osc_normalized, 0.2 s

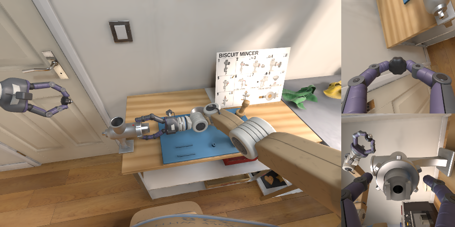R 427 55 129, 0 100 0, -10 0 -100, 89, tips 0 -53 146, 0 52 147. L 497 299 255, 49 -50 -72, -74 20 -64, 23, tips 0 19 145, 0 -20 146. Base. Head -9 49. Camera 99 -10 583, 65 -11 -75, -16 -99 0

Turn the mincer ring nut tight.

[0.008, -0.006, -0.007, -0.003, -0.475, -0.006, -0.40, 0.000, 0.000, 0.000, 0.000, 0.000, 0.000, 0.000, 0.000, 0.000, 0.000, 0.000, 0.000, 0.87, 0.000, 0.000, 0.000, 0.000, 0.000, 0.000, 0.000, 0.000, 0.000, 0.000, 0.000]
